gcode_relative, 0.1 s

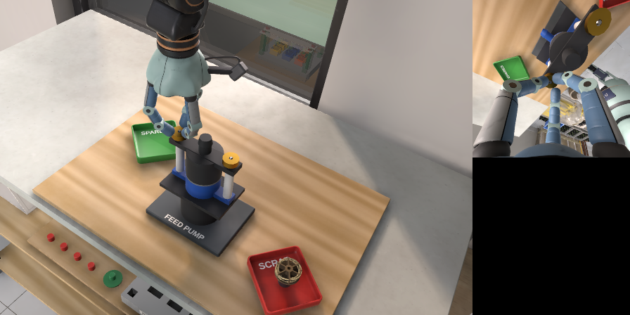R 452 -119 208, 1 -1 -100, -100 6 -1, 15, tips 0 -14 145, 15 2 145, -9 14 145. Camera -19 -392 689, 67 24 -71, 41 -91 9

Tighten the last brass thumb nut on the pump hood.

G91 G1 X-0.9 Y-4.7 Z8.3 A-0.2 B-0.1 C7.0 S10.0
M100 (thumb) 0.0 -3.5 1.5
M100 (index) 5.2 3.4 2.2
M100 (middle) -5.0 2.8 2.5
